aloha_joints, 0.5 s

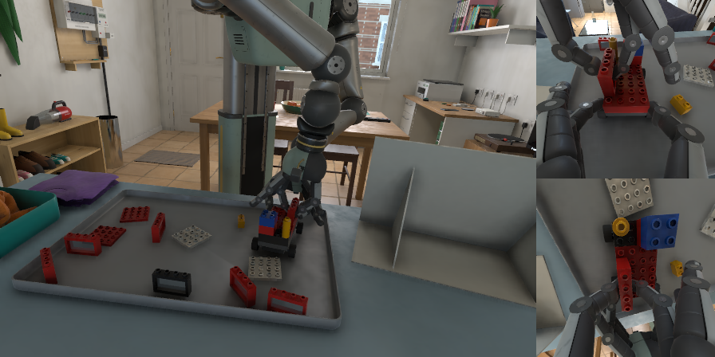R joints 93 30 -125 93 -64 4 -71, 497 -231 80, -10 -9 -99, -73 -67 14, 0, tips 0 -9 144, 23 87 141, 0 4 146, -23 81 144. L joints 17 11 -76 89 16 -26 108, 450 -214 49, 60 -67 -43, -76 -64 -7, 58, tips 0 40 145, 23 -82 144, 0 -36 146, -23 -84 143. Torso joints 789. Base. Camera 984 -638 410, -76 52 -38, 54 84 6
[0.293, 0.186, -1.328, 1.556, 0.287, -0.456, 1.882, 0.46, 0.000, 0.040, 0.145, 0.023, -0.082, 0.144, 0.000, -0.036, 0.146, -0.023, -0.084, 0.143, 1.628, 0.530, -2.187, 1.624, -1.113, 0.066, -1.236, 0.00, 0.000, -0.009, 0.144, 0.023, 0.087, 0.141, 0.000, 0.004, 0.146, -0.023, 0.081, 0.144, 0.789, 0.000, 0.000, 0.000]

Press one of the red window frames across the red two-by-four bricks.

[0.295, 0.183, -1.326, 1.550, 0.281, -0.457, 1.886, 0.35, 0.000, 0.028, 0.144, 0.023, -0.082, 0.144, 0.000, -0.020, 0.143, -0.023, -0.088, 0.139, 1.603, 0.520, -2.195, 1.593, -1.097, 0.063, -1.251, 0.00, 0.000, 0.001, 0.140, 0.023, 0.088, 0.141, 0.000, -0.014, 0.136, -0.023, 0.080, 0.145, 0.789, 0.000, 0.000, 0.000]
